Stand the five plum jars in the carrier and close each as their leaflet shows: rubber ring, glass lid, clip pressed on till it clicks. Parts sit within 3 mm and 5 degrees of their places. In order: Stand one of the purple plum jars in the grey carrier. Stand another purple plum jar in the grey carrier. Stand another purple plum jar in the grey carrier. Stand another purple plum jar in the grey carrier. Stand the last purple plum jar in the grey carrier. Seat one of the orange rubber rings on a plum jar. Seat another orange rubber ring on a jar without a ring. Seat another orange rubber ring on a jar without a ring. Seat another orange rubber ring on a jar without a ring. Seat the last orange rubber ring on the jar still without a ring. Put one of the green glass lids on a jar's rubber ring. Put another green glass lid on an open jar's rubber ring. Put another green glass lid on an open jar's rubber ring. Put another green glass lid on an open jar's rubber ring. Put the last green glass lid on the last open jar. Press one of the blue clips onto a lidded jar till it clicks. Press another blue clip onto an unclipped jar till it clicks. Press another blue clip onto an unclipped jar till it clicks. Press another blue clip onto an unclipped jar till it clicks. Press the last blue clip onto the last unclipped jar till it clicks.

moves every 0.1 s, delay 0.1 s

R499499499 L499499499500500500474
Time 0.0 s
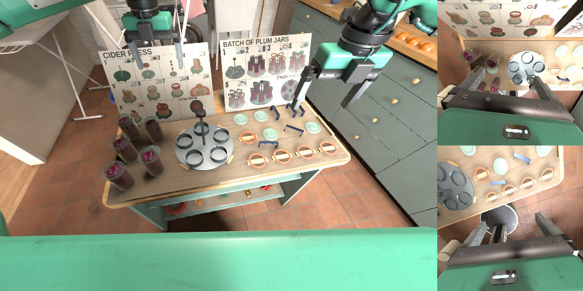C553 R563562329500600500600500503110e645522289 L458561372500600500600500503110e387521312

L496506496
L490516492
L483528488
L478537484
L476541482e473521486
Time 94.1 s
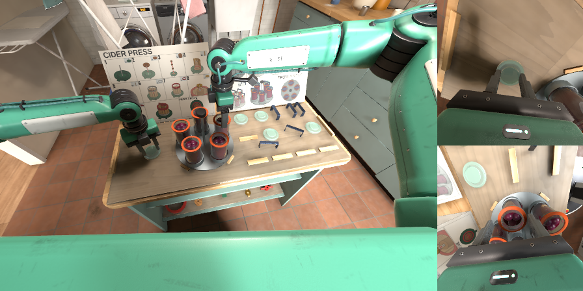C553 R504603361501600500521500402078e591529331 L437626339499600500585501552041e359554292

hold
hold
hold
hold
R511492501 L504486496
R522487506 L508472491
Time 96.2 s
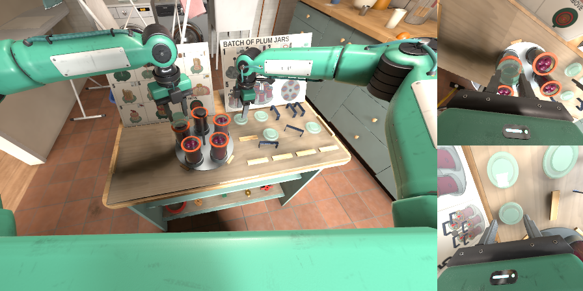C553 R526619388500600500521500402059e598541331 L468593351500600500585500552040e382538313

hold
hold
L500499499
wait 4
L499499499
R499499498
hold
R500499499
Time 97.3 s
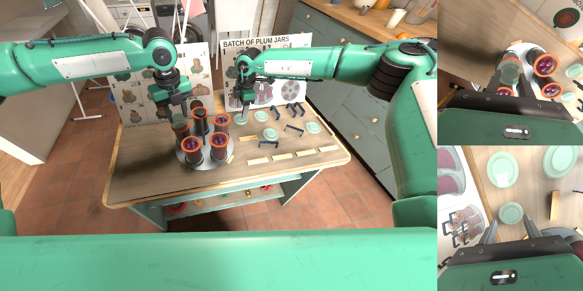C553 R526619388500600500521500402059e598541331 L467594351500600500585500552040e382539313

hold
R501500499 L501500499
R501507498 L501503499
R501513498 L501507499
R500514498 L501509499
R500512499 L500508499
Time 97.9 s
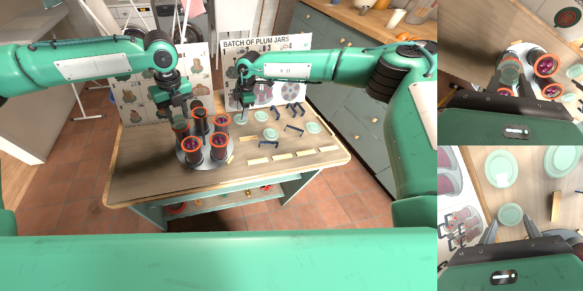C553 R526622387501600500521500402059e598543332 L468596351500600500585500552040e382540314

R500508499 L500505499
R500504499 L500503499
R500501498
hold
hold
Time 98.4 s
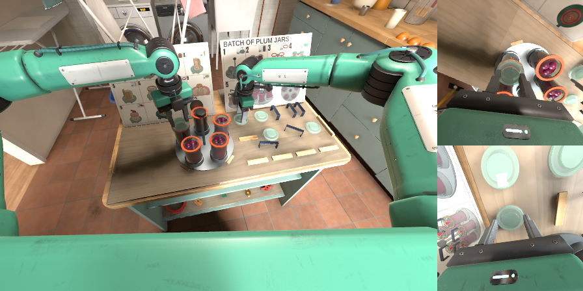C553 R526626387501600500521500402059e597545332 L468599351500600500585500552040e382541314

R500499499500500500460 L501499499500500500517
R500499499500500500460
R500499499500500500465
hold
R501497499 L500497499
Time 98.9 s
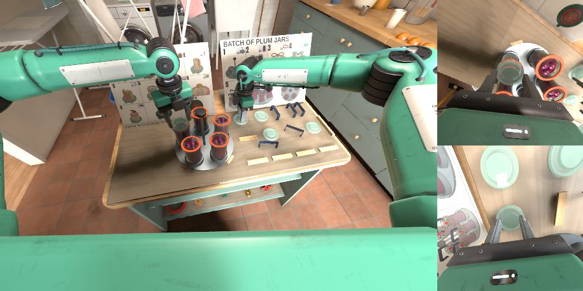C553 R526626387501600500521500402041e597545332 L468599351500600500585500552057e382541314

R501487495 L500485497
R502475489 L499472493
R504469475 L495467479e491484491
R505469463 L490469465e484484485
R504471456 L484478455e478490480
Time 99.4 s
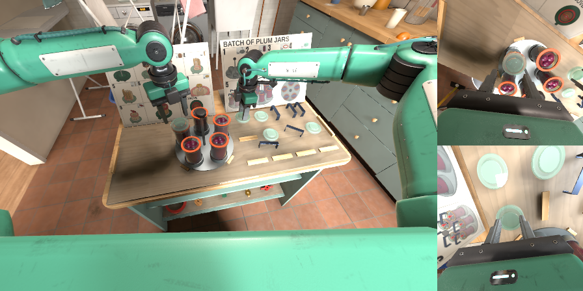C553 R527617380500600501521501402041e602540330 L466589345500600500585500552057e380537311

R502473453 L478487451e474496476
R498475453 L470492453e467500469
R493475454 L463493458e464503463
R488476454 L456493466e462507457
R482476456 L450493475e462510451
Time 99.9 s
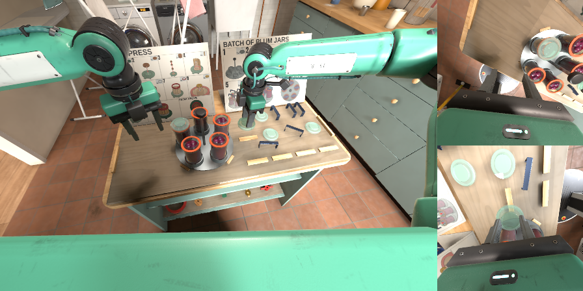C553 R527603356500600501521501402041e612530323 L451582322500600501585500552057e365534296

R475477460 L447494484e464513448
R469480463 L446494491e471514450
R462486469 L453494497e478511458
R457491475 L463495501
R453494482e455491514 L475497502
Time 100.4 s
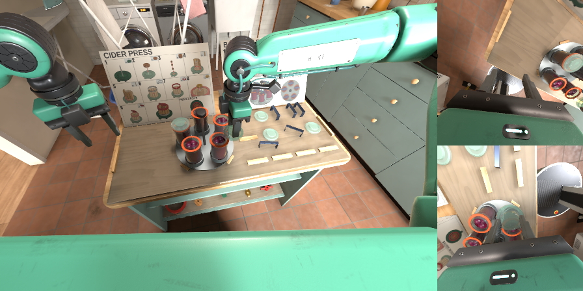C553 R511593338501600501521501402041e604522325 L426579316500600500585500552057e348540270

R451496487e451493513 L486498502
R450497491e450496511 L494498500
R452498495
R462498497
R475500499
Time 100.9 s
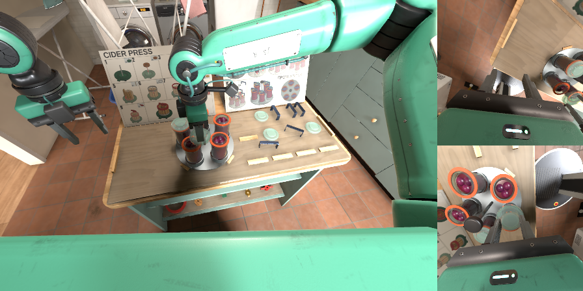C553 R485592332501600500522500402041e578518331 L420579317500600500585500552057e346542264

R489503500
R498505499
R502504499
R502502499
hold
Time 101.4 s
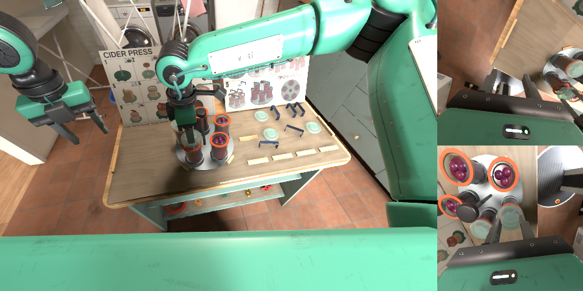C553 R480594332500600501522500402041e571520332 L420579317500600500585500552057e346542264

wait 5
R502499499 L502499500
hold
hold
hold
R499501499
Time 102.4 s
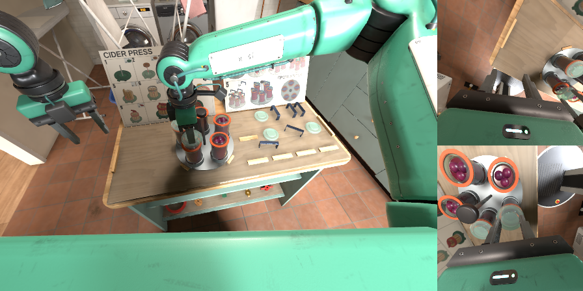C553 R480594332500600501522500402041e572520332 L420579317500600500585500552057e346542264

R497504498
R498506498
R500505499
R501506499
R501506498
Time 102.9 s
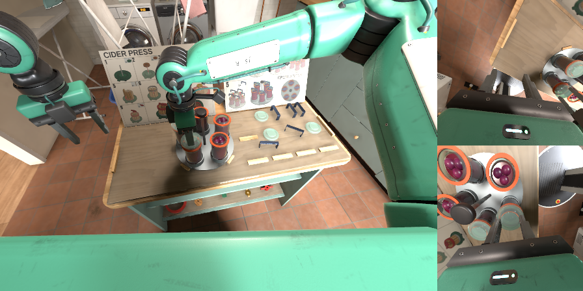C553 R479597332500600500522500402041e570521332 L420579317500600500585500552057e346542264

R501505498
R501504499500500500517
hold
hold
hold
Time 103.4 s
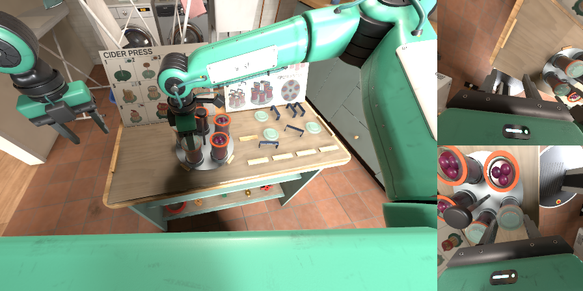C553 R479599332500600500522500402058e570523333 L420579317500600500585500552057e346542264

R501497499
R504486499
R508473500
R517463501
R528461501e529481489
R540475504e539488489
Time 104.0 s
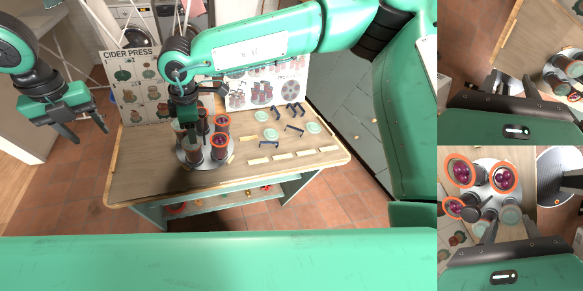C553 R483590332500600500521500402058e575518331 L420579317500600500585500552057e346542264

R549495507e545501491
R551512509e546511492
R549519511e544515492 L501499499
R547522512e541517491
R547523514e540518489
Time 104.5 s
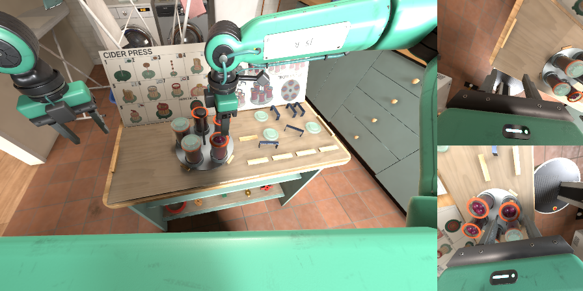C553 R506588337500600500522500402058e598518326 L420579317500600500585500552057e346542264

R546524516e537519488
R545524518e534520488
R544523520e532518487
R543523522e528517487
R542523525e524517488
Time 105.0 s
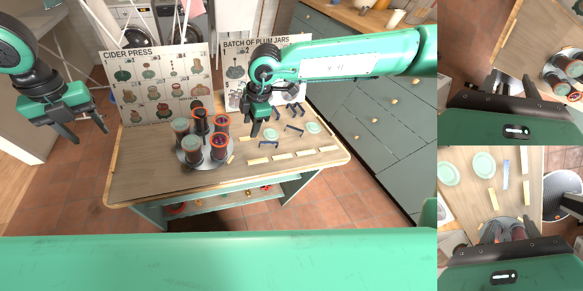C553 R528600345500600500522500402058e618528319 L420579317500600500585500552057e346542264

R541524526e521517489
R539524528501500500500e517517491
R536525527e513516493
R527520521
R517515513
